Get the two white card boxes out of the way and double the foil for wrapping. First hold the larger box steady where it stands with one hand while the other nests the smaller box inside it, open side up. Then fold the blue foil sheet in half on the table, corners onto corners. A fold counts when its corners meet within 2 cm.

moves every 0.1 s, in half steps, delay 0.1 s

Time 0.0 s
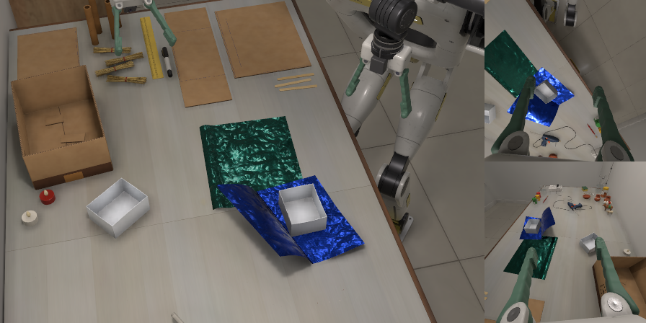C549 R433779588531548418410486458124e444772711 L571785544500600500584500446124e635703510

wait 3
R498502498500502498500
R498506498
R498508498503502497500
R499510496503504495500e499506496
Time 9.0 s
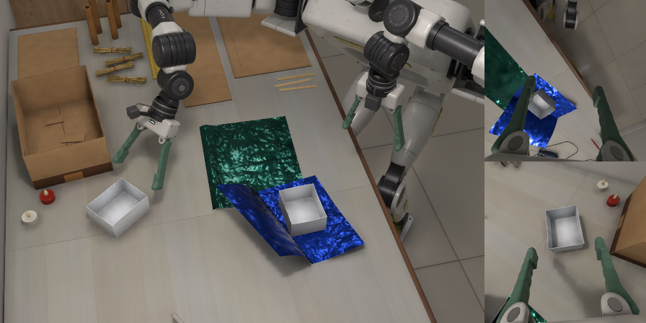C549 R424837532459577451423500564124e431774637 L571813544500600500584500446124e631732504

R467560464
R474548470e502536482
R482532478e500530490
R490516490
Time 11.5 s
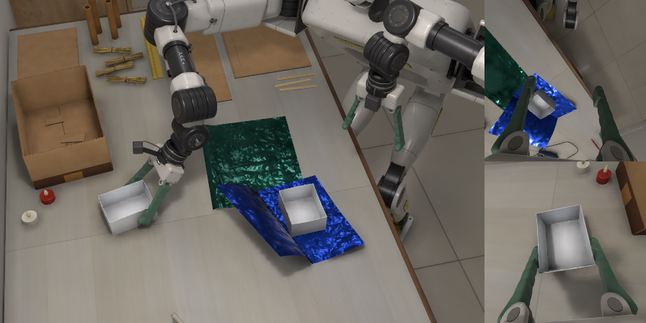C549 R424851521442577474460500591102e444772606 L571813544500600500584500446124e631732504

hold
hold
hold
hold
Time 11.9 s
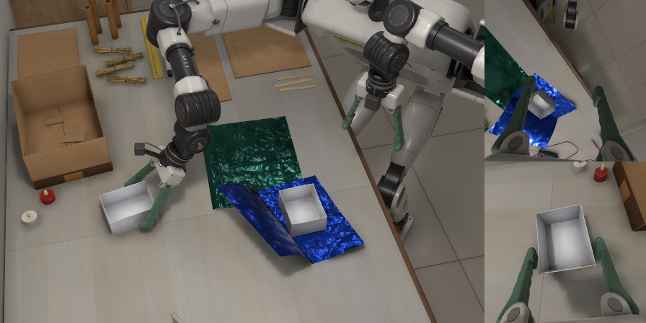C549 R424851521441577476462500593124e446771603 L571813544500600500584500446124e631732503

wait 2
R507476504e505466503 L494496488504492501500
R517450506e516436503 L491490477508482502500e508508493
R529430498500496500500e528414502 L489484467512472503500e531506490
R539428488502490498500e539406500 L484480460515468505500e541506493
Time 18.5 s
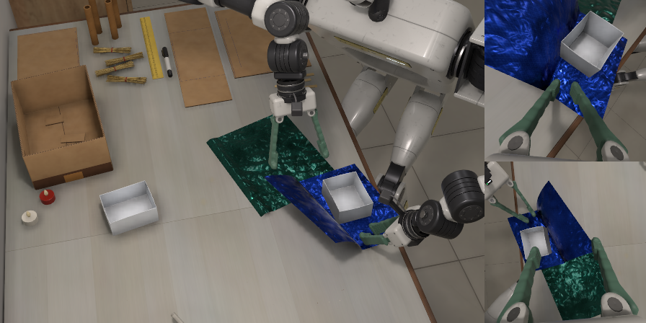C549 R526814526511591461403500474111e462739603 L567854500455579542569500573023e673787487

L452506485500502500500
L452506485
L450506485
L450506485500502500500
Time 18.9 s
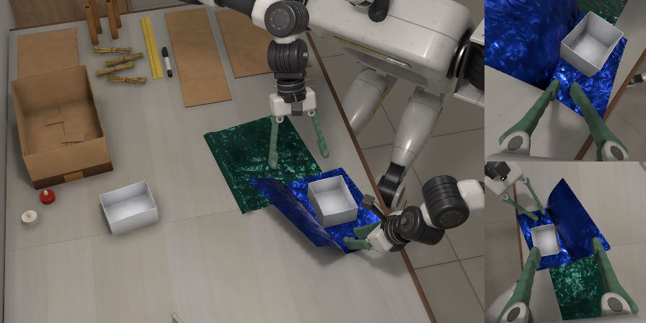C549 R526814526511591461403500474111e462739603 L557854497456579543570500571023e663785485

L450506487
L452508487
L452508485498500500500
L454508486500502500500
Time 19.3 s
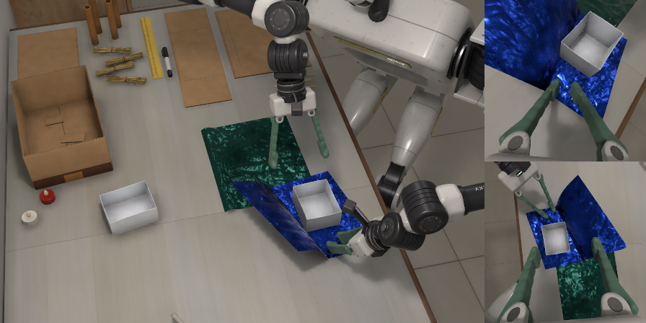C549 R526814526511591461403500474111e462739603 L547854494456578544571500570022e651785484

L457508488
L471508492
L486508497
hold
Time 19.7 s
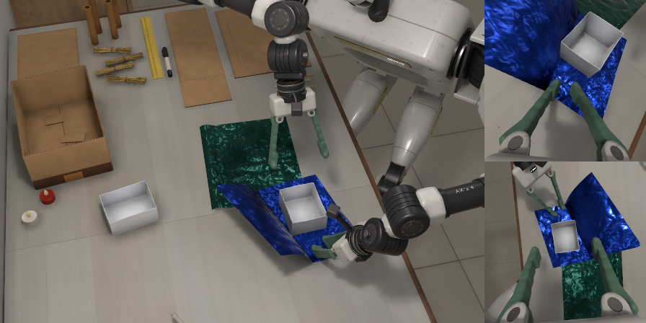C549 R526814526511591461403500474111e462739603 L539854492457578545572500569023e641784484

hold
hold
hold
L502480498
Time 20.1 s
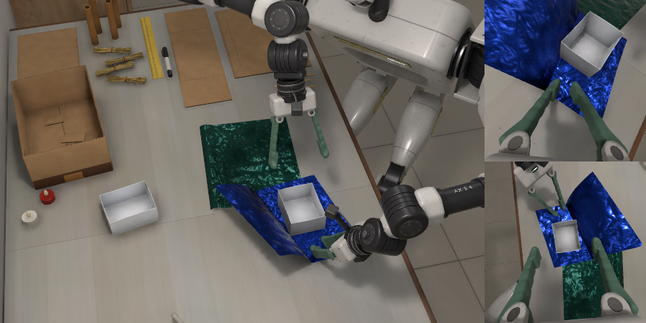C549 R526814526511591461403500474111e462739603 L538854491457578544572500570023e641784484

L509452496500498500522
L524430493502490502500
L544426494503482505540
L555430492505478507540
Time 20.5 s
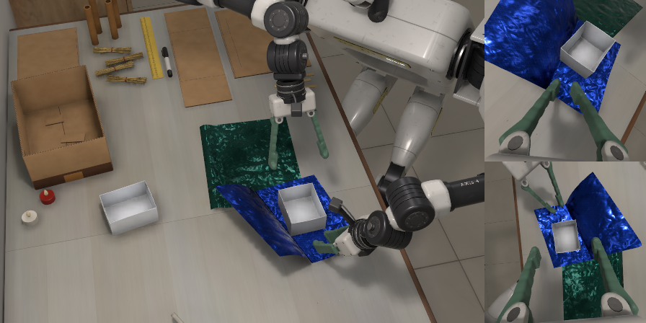C549 R526814526511591461403501474111e462739603 L540846491455578543569500572026e645780484

R502504498500500500497 L557436490505476507540
R502522492 L556440490507476506538
R503542484500500500495 L556440490507478506540
R506566475 L556442490507478508532
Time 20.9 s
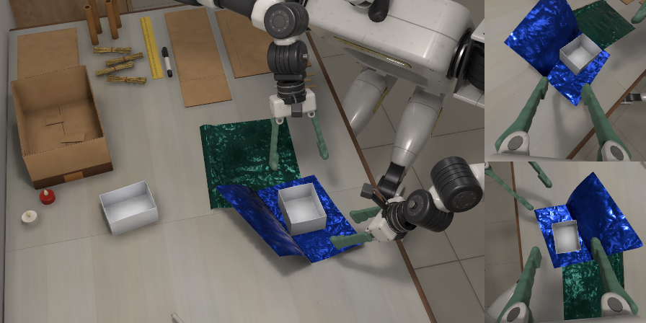C549 R526816525511591461403501474108e462740602 L553831489444574536555501583080e666779486

R505580468 L553444491505478507530
R507580469e508542463 L545452492505482505500e564492525
R507574471 L532464495503488503500
R506564475 L517480498502494502500
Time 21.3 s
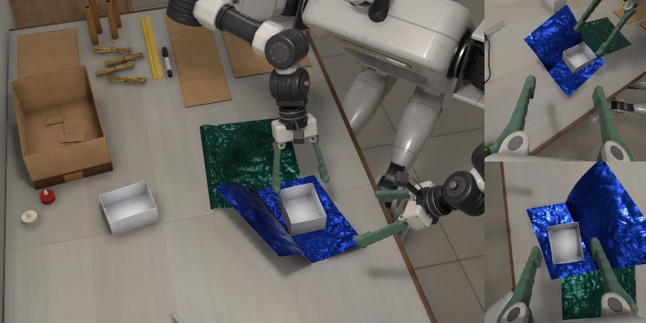C549 R527832519511591461403501474106e463749595 L564819487435570529541500591124e682779491

R505556477498502500497 L506494499502498500500
R504542480498502500497
R503530486500500500497
R501516494
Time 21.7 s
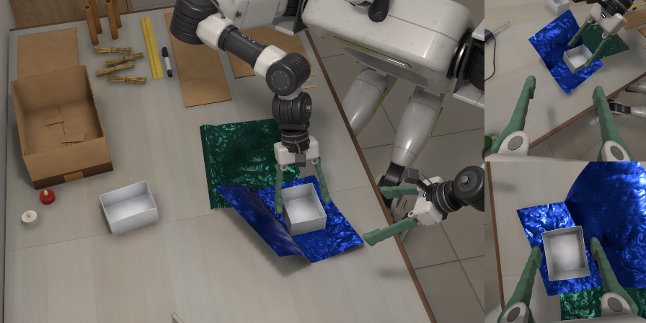C549 R528843514511591461403501475106e465757589 L566817486434570528538500592124e685778492

hold
R500500500
R500500500500500500482
hold
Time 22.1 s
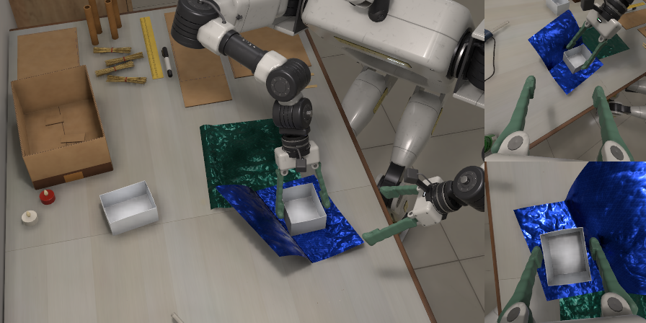C549 R529846513511591461403501474103e465758588 L566817486434570528538500592124e685778492

hold
hold
hold
R500500500500500500495
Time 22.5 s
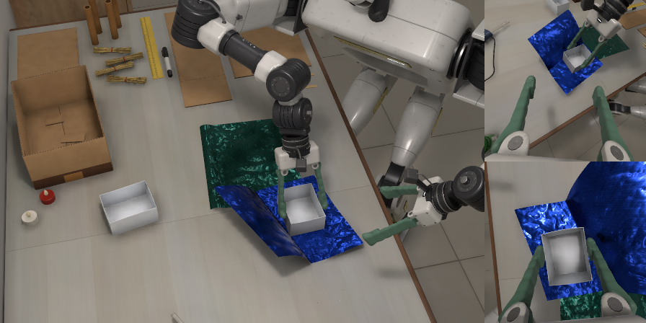C549 R529846513511591461403501474089e465758588 L566817486434570528539500592124e685778492

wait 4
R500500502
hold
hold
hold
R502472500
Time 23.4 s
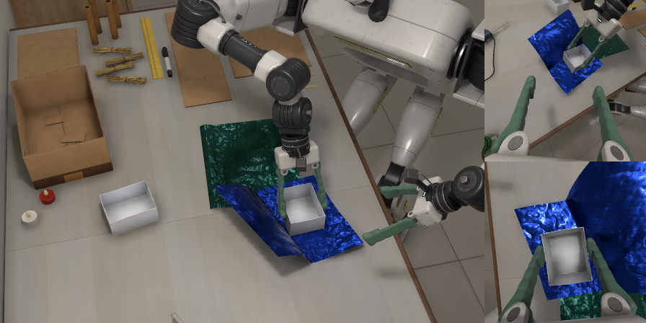C549 R529846513511591461403501474089e465758588 L566817486434570528539500592124e685778492

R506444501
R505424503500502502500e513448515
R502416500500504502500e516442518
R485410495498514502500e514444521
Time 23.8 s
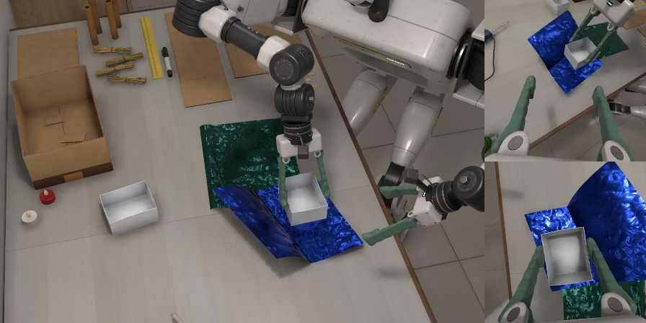C549 R530833514510591460403500475090e466752590 L566817486434570528539500592124e685778492

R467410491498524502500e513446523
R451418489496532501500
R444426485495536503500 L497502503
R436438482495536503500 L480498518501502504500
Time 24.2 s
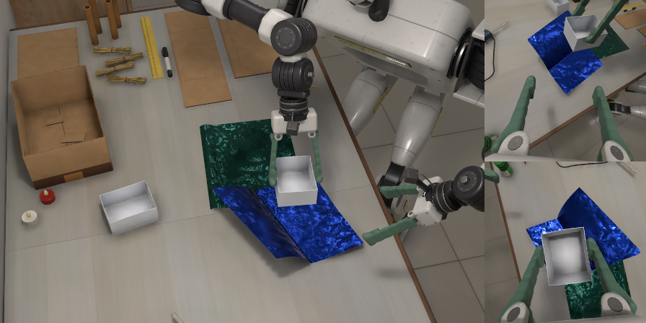C549 R523817512503590457400499491091e469741595 L566817486434570528539500592124e685778492

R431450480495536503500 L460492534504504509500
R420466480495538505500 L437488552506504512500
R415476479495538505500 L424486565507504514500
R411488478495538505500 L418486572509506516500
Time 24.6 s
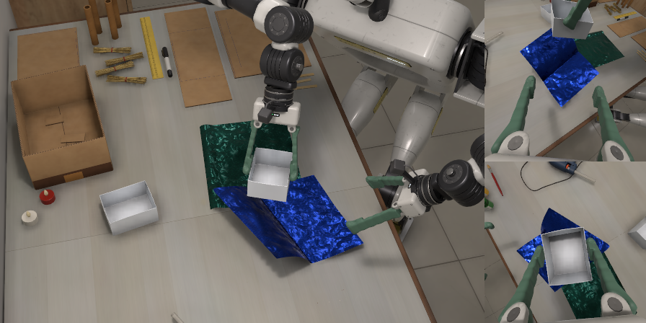C549 R506805508488589455402497522090e471735598 L556815495431565532541499591124e682780491

R407494475493538505500e504494501 L419486570508506518500e463520483
R405498475493536503500e513482505 L417486568508504518500
R405496477495536503500e515488499 L415486567508502518500
R404498479495536505500e513502489 L414486565506500520500
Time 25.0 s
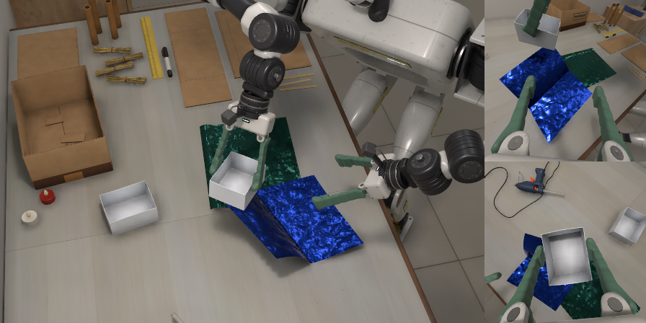C549 R486804502474587457412497548089e472733599 L538812510425554538544499590124e672784487

R407502477493536505500e510510482 L411490560506498520500
R409510478493536505500 L409494558508496518500
R411516478495538505500e523514470 L407494557508494518500
R415528479495538505500e528516467 L406496553508490520500
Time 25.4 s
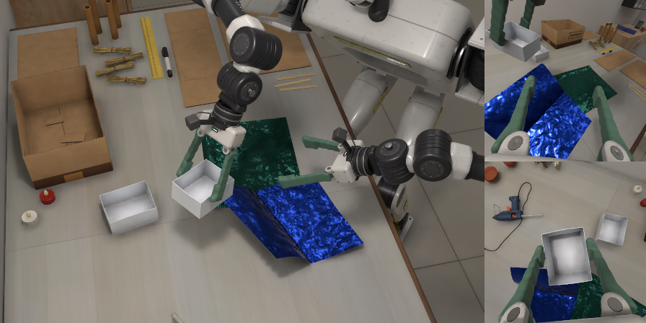C549 R465805498461584463428498570089e474735595 L519810523418542539543500590124e658790484

R419534478495536505500e525528462 L405498549508488520500
R420546480493536503500e518544457 L404500546508486520500
R424552481493534503500 L400502543506484520500
R440544485495528505500 L400508537504480517500
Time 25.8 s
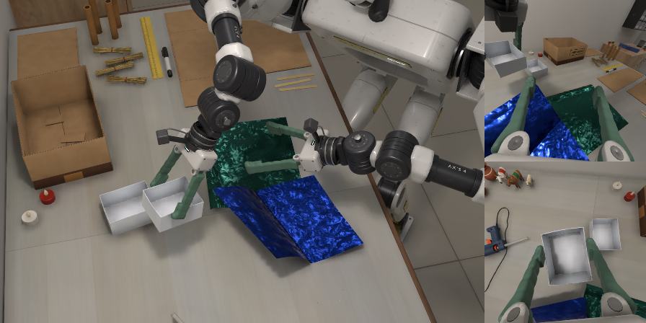C549 R448813493451583472450499587089e480741587 L498809534410528534536500593124e641800484

R457532490497522503500 L398512533505478513500
R479518495 L400520525504474509500e403544532
L400530517503470507500e403538540
R500500500500500502500 L402540507502466500500
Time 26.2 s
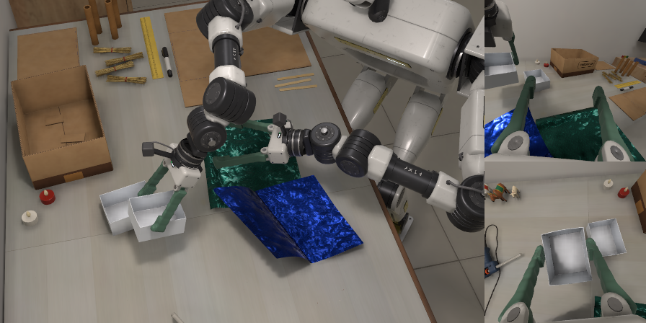C549 R440819492446581478462500593089e483750580 L476813541404519520520499598124e621810489

L406546498499462496500
L412550491499460494500
L417554486500462492500
L424556481498464489500
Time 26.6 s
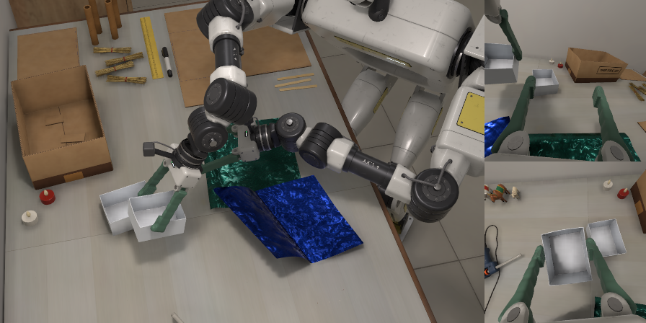C549 R440819492446581478462500593089e483749580 L456822540403522494494498600124e600816500

R500500500 L432556475498466489500
L442558467500470490500
L453556461503472488500
L464550461503478488500
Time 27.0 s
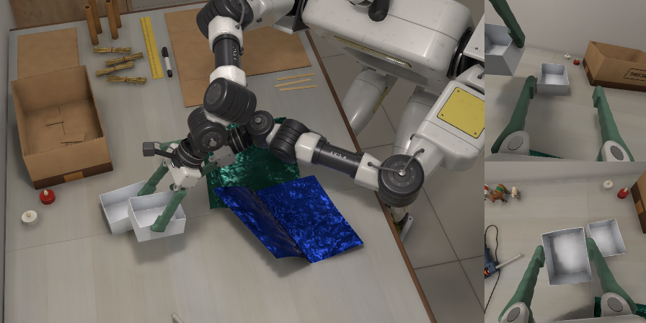C549 R440819492446581478462500593089e483749580 L442834535408529473472499596124e584818513

L474542468500484492500
L486526479499490496500
hold
hold
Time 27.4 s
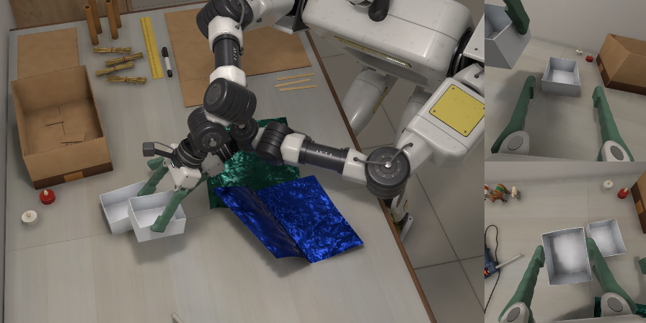C549 R440819492446581478462500593089e483750580 L438841530413534464462500593124e577819520

hold
Le500510502
Le502524509
Le503534515
Le504536517
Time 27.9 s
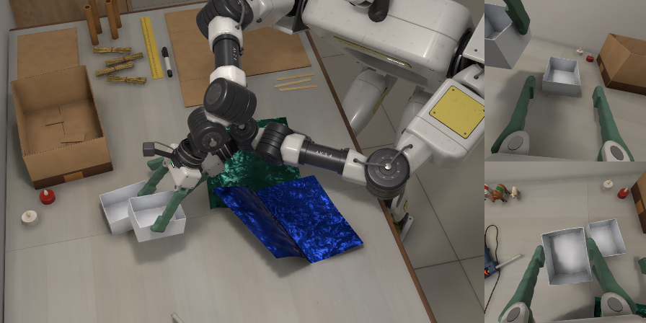C549 R440819492446581478462500593089e483750580 L438841530413534464462500593124e577821521

Le504538519
L497506495e502530517
L490520490500498500500e497516514
L483528484
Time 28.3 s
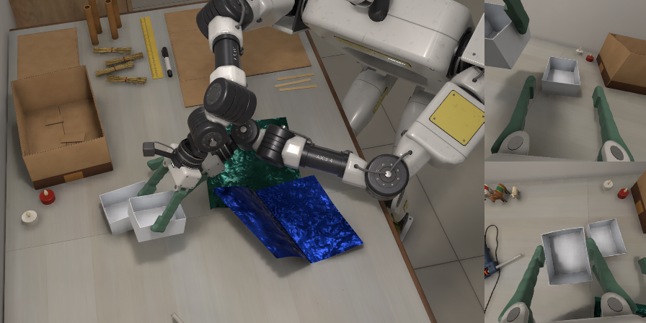C549 R440819492446581478462500593089e483750580 L437841529413534465462500593124e578829524

L477528485500498500500
L477522485
L476520488
L476518488
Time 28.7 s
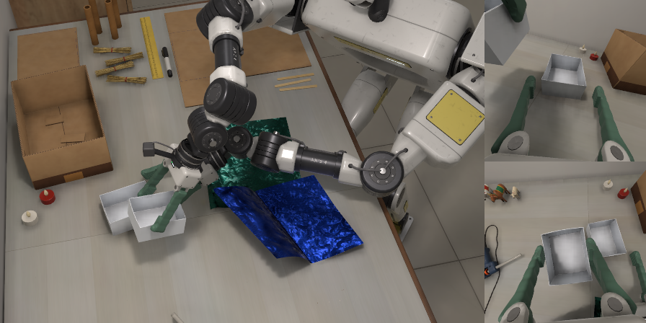C549 R440819492446581478462500593089e483750580 L433847526414535463461500592124e576829528

L475516490
L481512492
L491506496
hold
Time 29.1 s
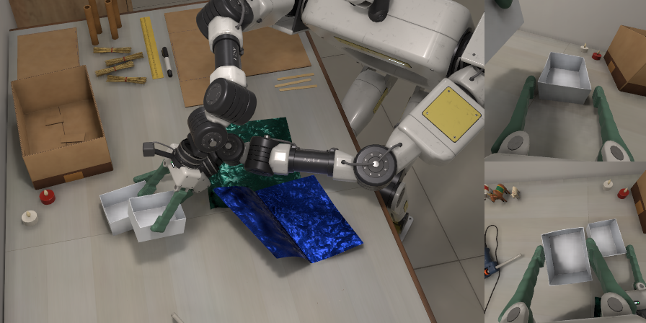C549 R440819492446581478462500593089e483750580 L428850524414535463461500592124e572827531

hold
L500500500500500500469
hold
hold
hold
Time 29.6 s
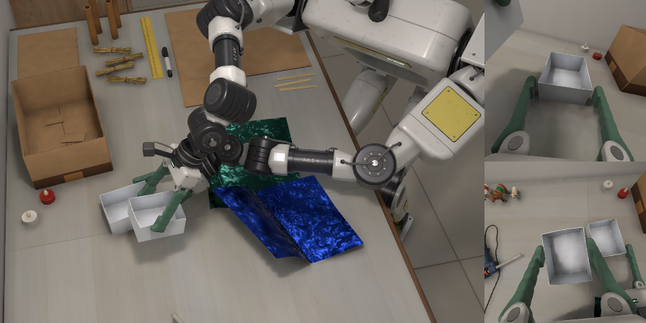C549 R440819492446581478462500593089e483750580 L428851523414535463461500592123e572827532

hold
hold
hold
hold
L500500500500500500492
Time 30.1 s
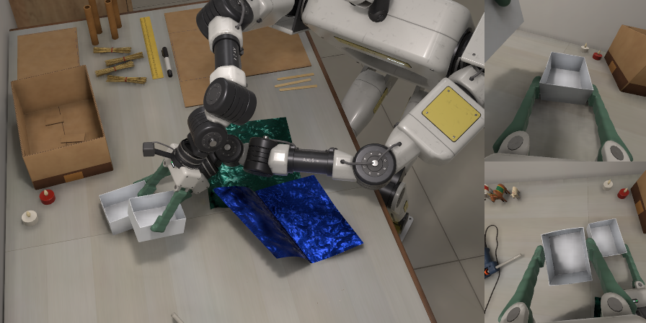C549 R440819492446581478462500593089e483750580 L428851524414535463461500592099e572827532

hold
hold
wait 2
R484502517503500495500
R465506535509500488500
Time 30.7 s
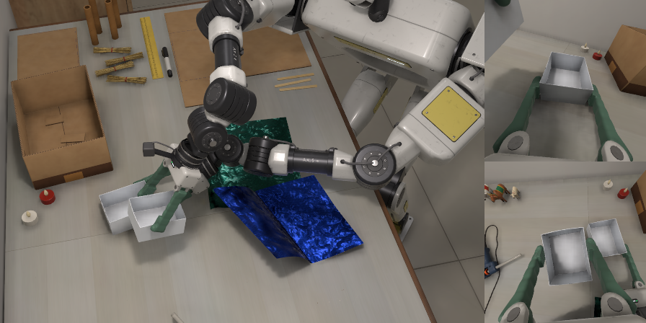C549 R440819492446581478462500593089e483750580 L428851524414535463461500592099e572827532

R445508553514500483500
R437512564517500479500 L498500502
R433512569517500477500 L500500500
R433512569519500478500
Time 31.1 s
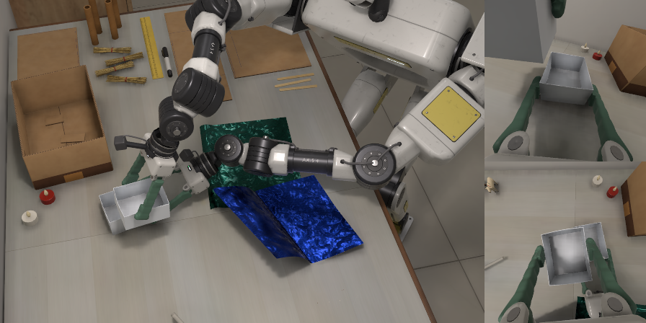C549 R428821504458590487461496592089e476750584 L428851524414534463461500592099e572827532

R441514561516500481500e506526483
R454518549514500485500e511528478
R467520536510500492500e505526485
R484530517505500497500e485512501 L500500500
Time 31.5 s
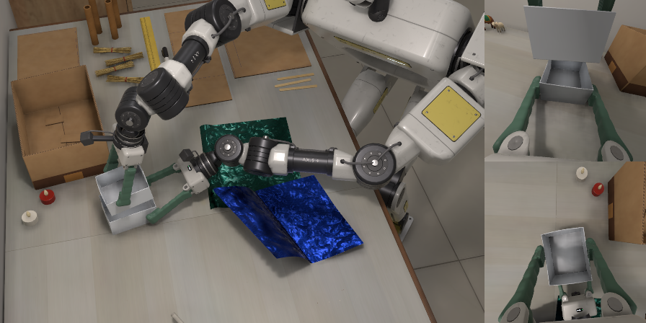C549 R416824516470595497460491591089e476756581 L428851524414535463461500592099e572827532

R497534505e479496514
R500526500e481496510
R500518498
R500512498
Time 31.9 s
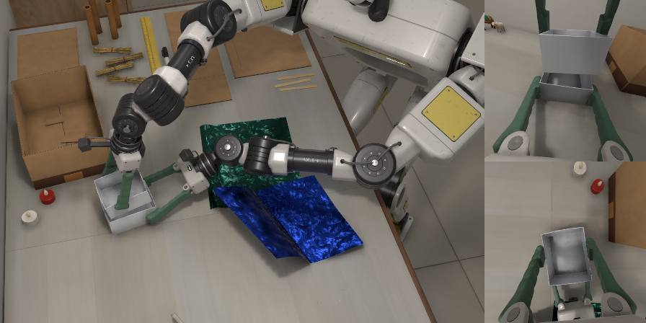C549 R415830517471596498460490591089e473757582 L428851524414535463461500592099e572827532

R500506498
R503502495
R503502495498500498500
R500504498495500497500
